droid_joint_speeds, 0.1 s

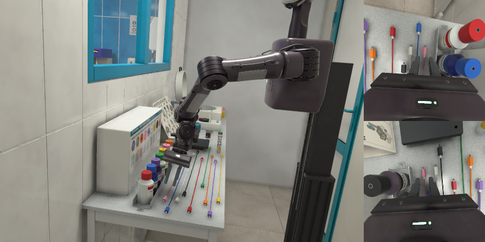R joints 82 24 -128 78 -68 -15 61, 487 -280 63, 5 -42 -91, -100 3 -7, 23. L joints 82 14 -129 78 -69 -18 71, 492 205 67, 15 42 -89, 99 -2 16, 23. Torso joints 864. Base. Camera 330 1217 555, 13 -97 -22, -99 -15 8

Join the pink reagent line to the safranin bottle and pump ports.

[-0.06, -0.04, -0.02, -0.14, 0.06, 0.04, -0.13, 0.79, -0.05, 0.01, -0.03, -0.07, 0.07, -0.02, -0.06, 0.79, -0.002, 0.000, 0.000, 0.00]
